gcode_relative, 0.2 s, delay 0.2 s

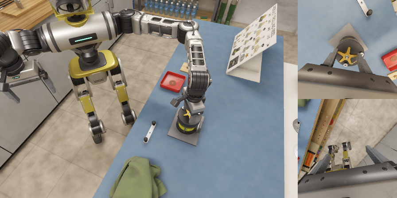R 344 -211 309, 0 0 -100, 0 -100 0, 110. L 529 324 135, 0 0 -100, -99 14 0, 58. Base. Camera 862 25 793, -57 21 -79, 36 93 -2

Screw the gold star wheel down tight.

T2 G91 G1 X-1.2 Y1.5 Z-0.1 A-0.1 B0.0 C-23.7 S53.8
